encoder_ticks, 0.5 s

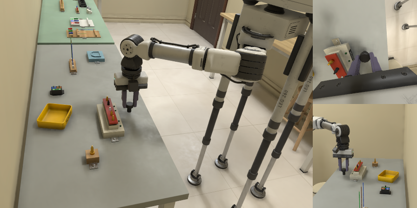R joints -33 105 93 97 -105 -86 -131, 741 -145 48, -1 1 -100, -92 38 1, 28. Torso joints 523. Camera 1245 510 590, -59 -60 -54, -76 64 11
1674,3242,3110,3155,855,1075,559,28,523

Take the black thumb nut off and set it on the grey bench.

1675,3232,3119,3158,866,1084,557,44,523
